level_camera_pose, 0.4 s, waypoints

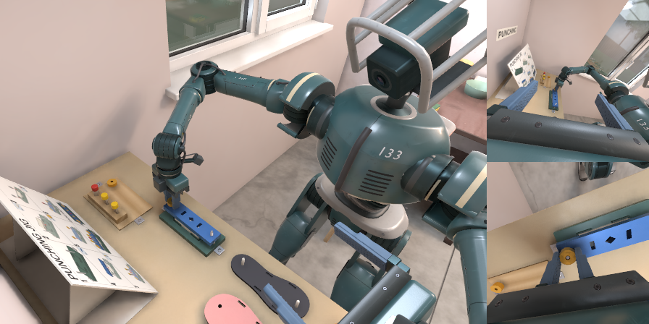R -145 719 624, 0 100 0, 70 0 -71, 27. L 114 338 208, -57 18 80, 76 -27 60, 110. Base. Camera 782, 6 66 75, 100 -9 0
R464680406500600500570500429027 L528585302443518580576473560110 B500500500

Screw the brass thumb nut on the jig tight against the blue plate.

R464680406500600500479500402000
